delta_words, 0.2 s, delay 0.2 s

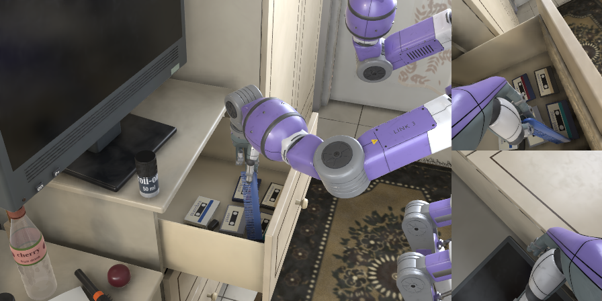R 115 401 1236, -93 -4 -37, -35 -30 89, 96, tips 15 -12 123, 21 106 124, 4 106 125, -13 107 122. L 50 890 1045, -2 90 -44, -5 -44 -90, 0, tips 13 -39 123, 23 -50 123, 8 -54 124, -10 -43 55. Camera 1596, -1 61 79, 100 1 0

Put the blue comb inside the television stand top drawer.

R right 0 L right 2 down 33 away 38 tipnear 1t508475488i496510494m498511494r500500500
